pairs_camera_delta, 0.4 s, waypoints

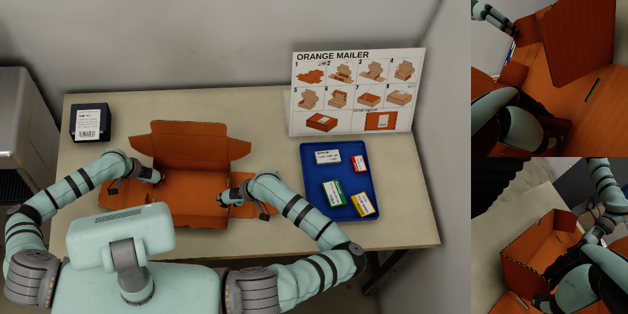R -15 142 1610, -2 34 94, -100 -7 0, 15, tips 13 25 104, 18 53 105, 4 53 105. L -257 77 1706, 0 21 98, -99 -11 3, 0, tips 14 -33 104, 17 -44 104, 2 -42 105. Base. Camera 1572, 3 -47 -88

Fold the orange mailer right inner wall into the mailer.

R: position x=-2 y=+5 z=+23 rotation rx=+0.1 ry=-0.2 rz=-1.2 grip=-14 thumb thumb_x=+0 thumb_y=+6 thumb_z=+0 index index_x=+0 index_y=-8 index_z=+0 middle middle_x=+0 middle_y=-8 middle_z=+0 | L: position x=-1 y=+1 z=+2 rotation rx=-0.1 ry=-0.1 rz=-0.2 thumb thumb_x=+4 thumb_y=-18 thumb_z=-8 index index_x=+0 index_y=+8 index_z=-4 middle middle_x=+2 middle_y=+7 middle_z=-4
